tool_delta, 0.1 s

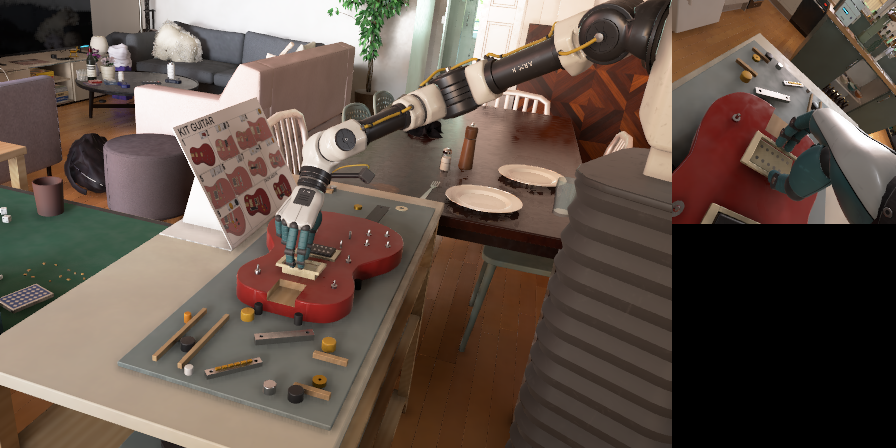R -23 521 1024, -5 100 -5, -31 -6 -95, 33, tips 15 23 124, 24 69 125, 7 71 125, -10 42 56, -22 42 51. Base. Camera 604, 3 40 92, 100 -9 0

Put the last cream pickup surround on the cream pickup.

R500501504507503500485t501508498i500498500m500494498r500500500l501499500 B500500500
